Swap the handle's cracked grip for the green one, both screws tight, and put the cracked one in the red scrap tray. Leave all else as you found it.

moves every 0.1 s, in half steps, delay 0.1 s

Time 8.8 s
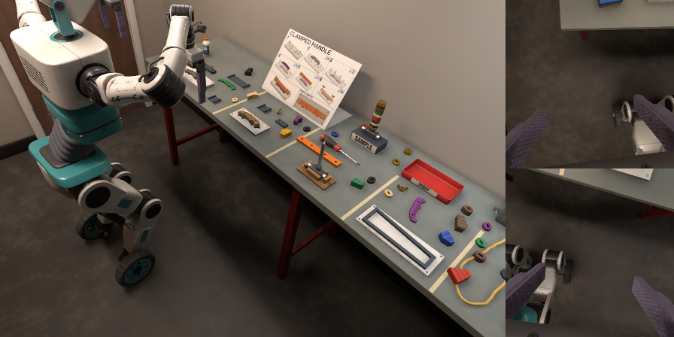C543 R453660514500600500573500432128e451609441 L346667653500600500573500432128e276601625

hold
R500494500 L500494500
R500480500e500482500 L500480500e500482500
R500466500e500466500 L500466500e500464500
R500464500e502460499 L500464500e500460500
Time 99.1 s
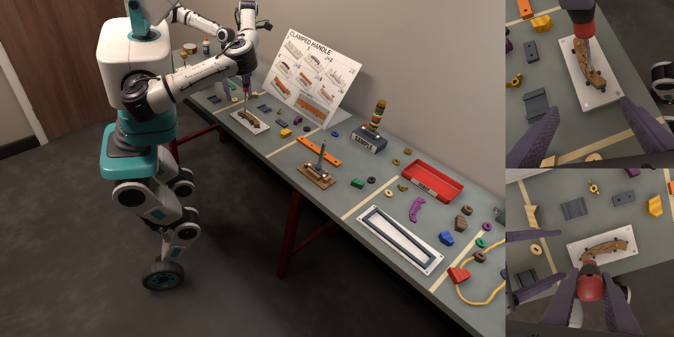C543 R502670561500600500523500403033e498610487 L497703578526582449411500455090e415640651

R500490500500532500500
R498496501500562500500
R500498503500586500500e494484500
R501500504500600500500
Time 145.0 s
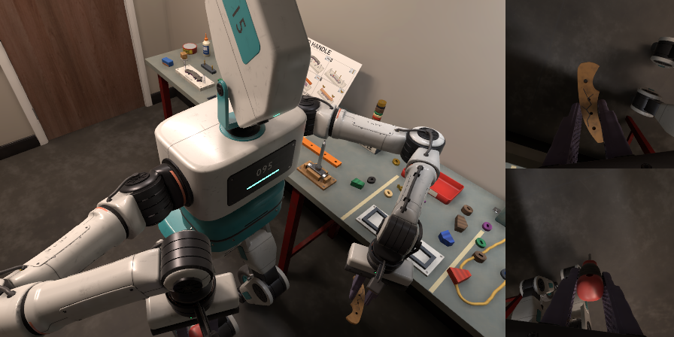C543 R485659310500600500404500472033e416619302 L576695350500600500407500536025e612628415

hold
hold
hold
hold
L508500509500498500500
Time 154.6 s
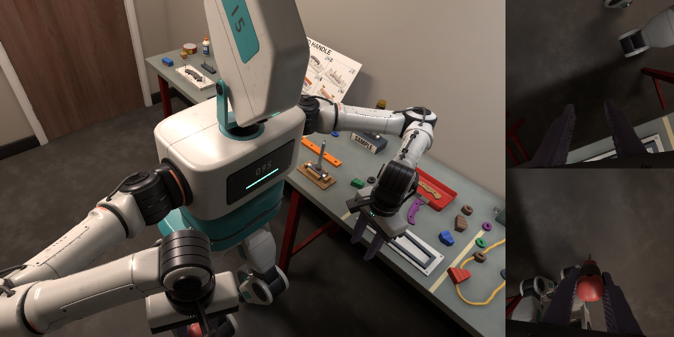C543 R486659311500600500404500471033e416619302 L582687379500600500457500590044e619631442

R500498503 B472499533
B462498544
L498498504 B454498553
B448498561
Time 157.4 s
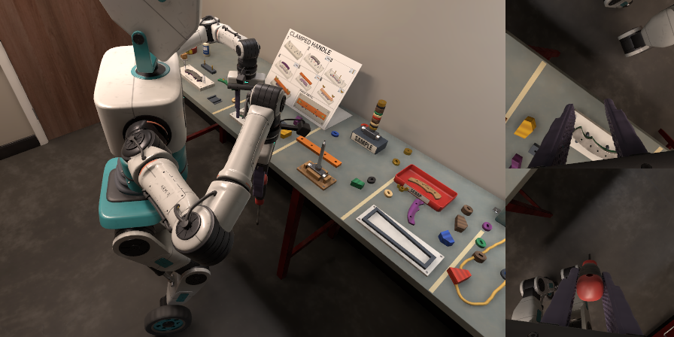C543 R519659410500600500483500401033e496619344 L502687526500600500400500502044e461631588

B525502577
B525501575
B524501572
B522501568
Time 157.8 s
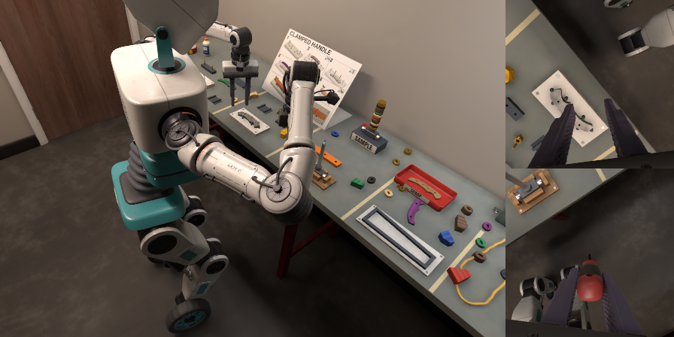C543 R539659437500600500506500400033e532619368 L495687547500600500402500479044e440631597

L500500500 B520502562
B518501554
B515501545
B512500535
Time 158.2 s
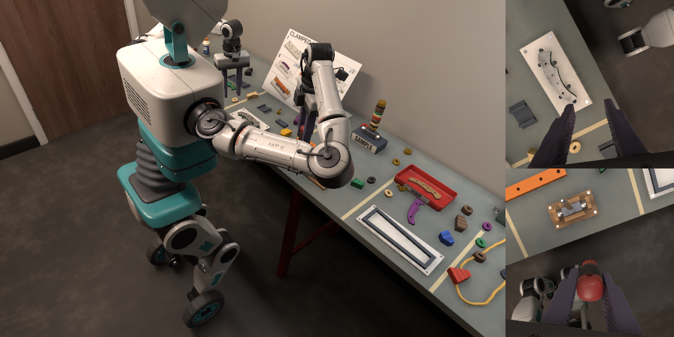C543 R548659458500600500522500402033e549619386 L487687559500600500407500464044e428631601

B508500525
L502500499 B504500514
R499498496
hold
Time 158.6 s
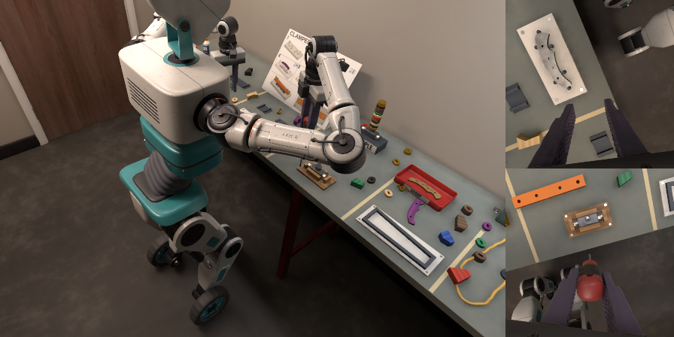C543 R551659467500600500528500404033e559619397 L484687564500600500409500458044e420631602

hold
hold
hold
L499504508
L498508523500498500500
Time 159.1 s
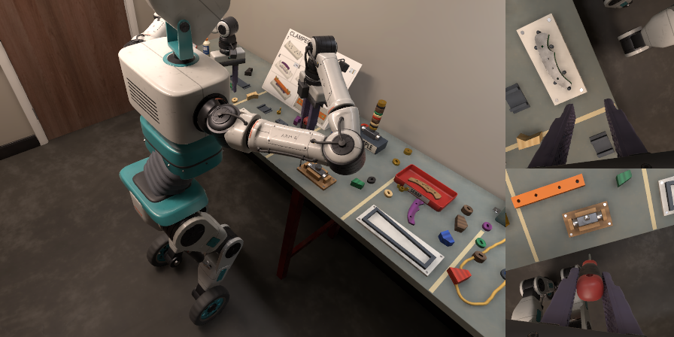C543 R551659466500600500528500404033e558619397 L484687564500600500409500458044e420631602

L497514542500494500500
L497520561500492500500
L495526580500490500500
L494530592500488500500
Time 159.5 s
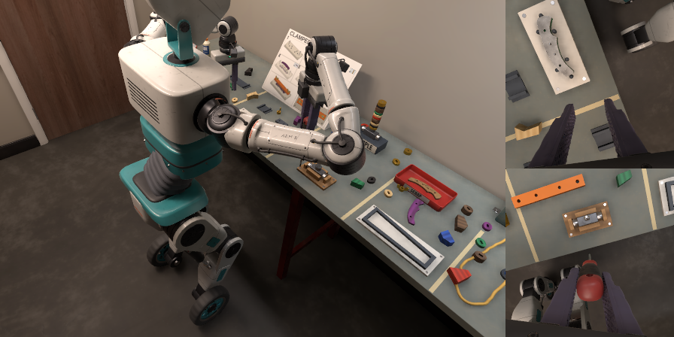C543 R551659466500600500528500404033e559619397 L483690572500600500411500455044e415633602

L494532597500488500500
L494532597502488499500
L494532597502488499500
L494532597503488500500
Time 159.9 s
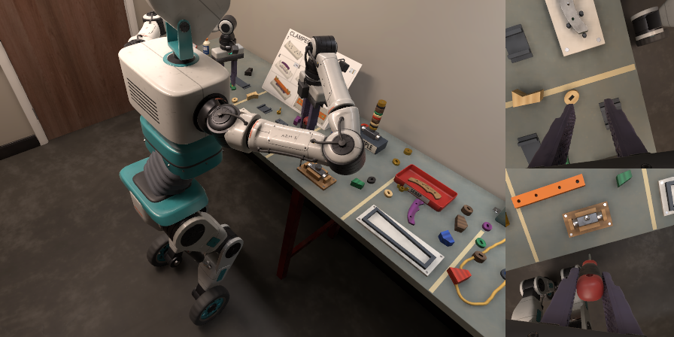C543 R551659466500600500528500404033e559619397 L482697593500600499415499447044e407636602

L496532596503488500500e500502500
L496532596502488499500
L496530596502488499500
L496532590503490500500
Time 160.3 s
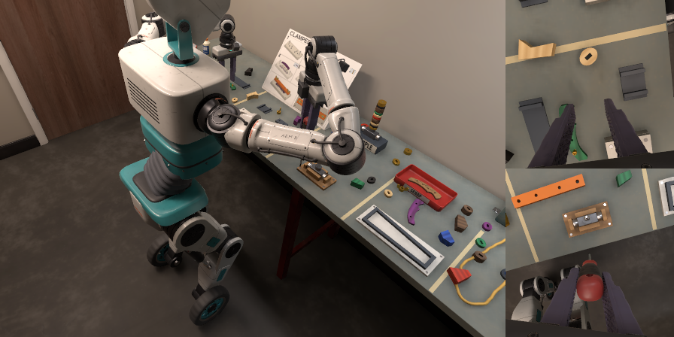C543 R551659466500600500528500404033e559619397 L480704615500600499421499439044e406637602

L497528576503492500500
L498524559502492499500
L500518537
L502512517
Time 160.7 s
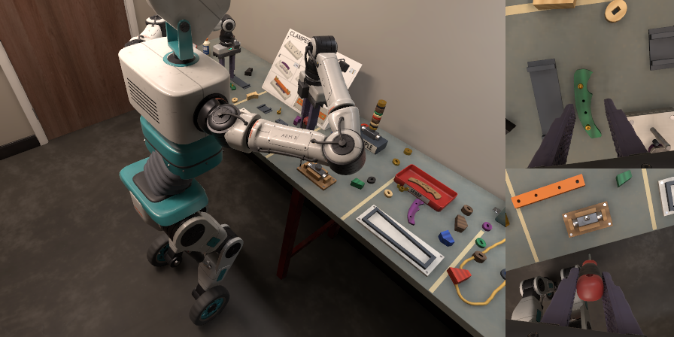C543 R551659466500600500528500404033e559619397 L479711633500600499426499433044e411640602

L502504506
hold
L500500500
hold
hold
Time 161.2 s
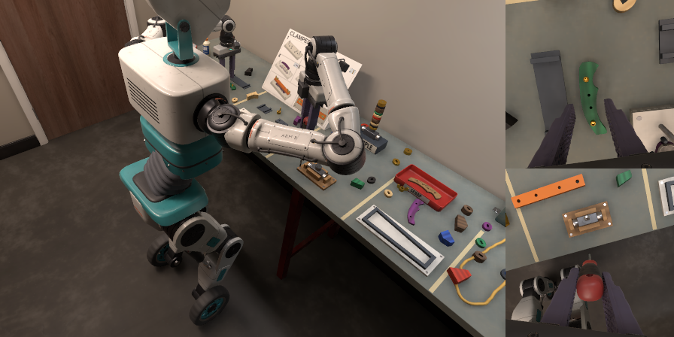C543 R551659466500600500528500404033e559619397 L479712634500600500426500433044e411640602

L500504500
L500508500
L500514500
L500518500
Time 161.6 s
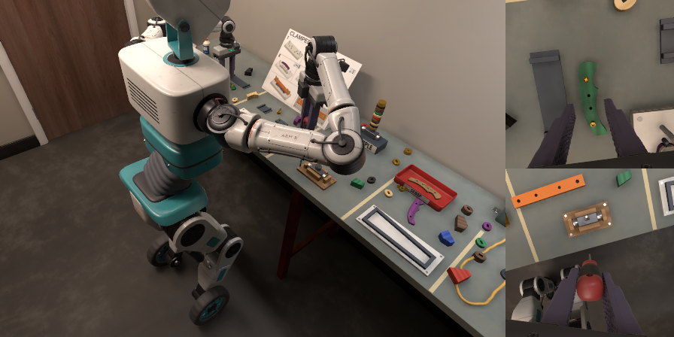C543 R551659466500600500528500404033e559619397 L479713634500600500426500433044e411641602

L500520500
L500518500
L500514500
L500508500
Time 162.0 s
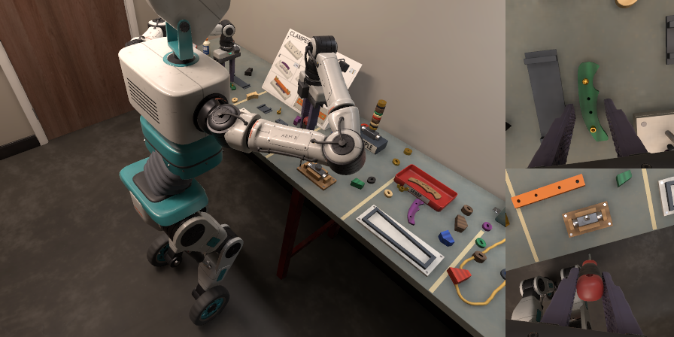C543 R551659466500600500528500404033e559619397 L479717634500600500426500433044e412642601

hold
hold
hold
L500500500500500500494
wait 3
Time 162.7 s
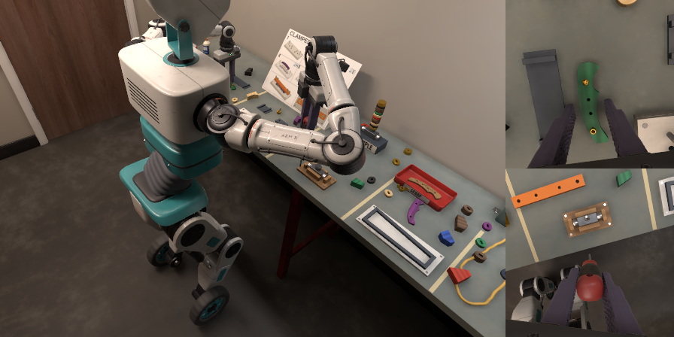C543 R551659466500600500528500404033e559619397 L479718634500600500426500433038e412643601

L500500500500500500494
hold
L500500500500500500494
hold
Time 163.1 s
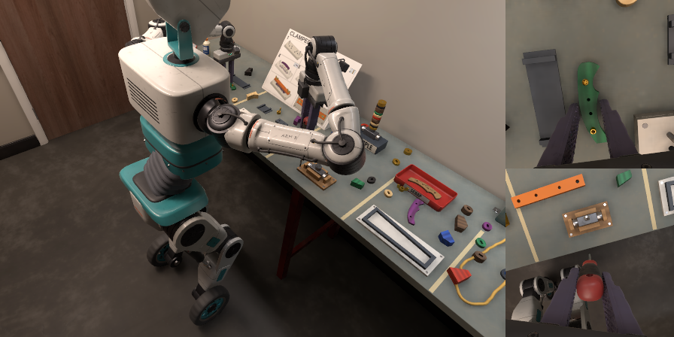C543 R551659466500600500528500404033e559619397 L479718634500600500426500433026e412643601

L500500500500500500494
hold
L500500500500500500494
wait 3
L500498500
L500494500
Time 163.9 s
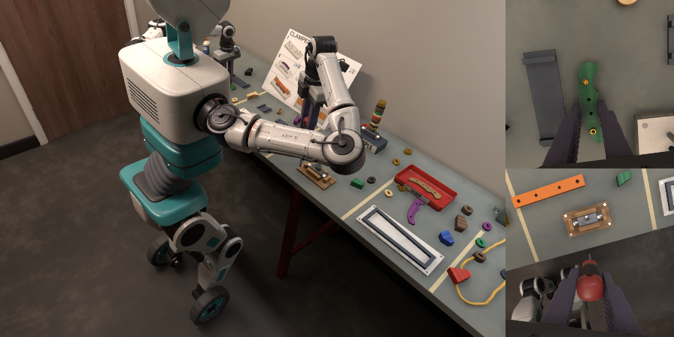C543 R551659466500600500528500404033e559619397 L479718634500600500426500433025e412643601

L500486500
L502478499
L502470490
L505464478
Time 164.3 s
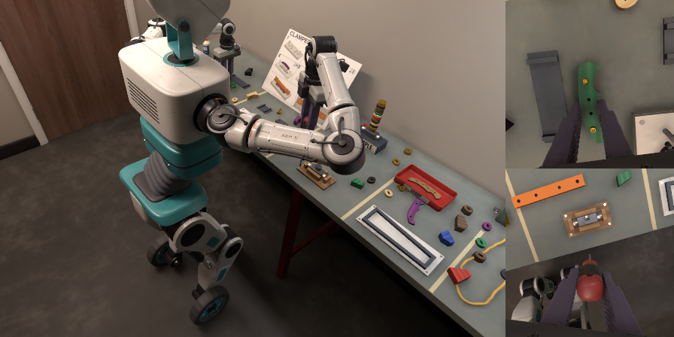C543 R551659466500600500528500404033e559619397 L479714634500600500426500433025e411642601

L508466457e489480502
L512470434
L516476415
L519480402498502501500
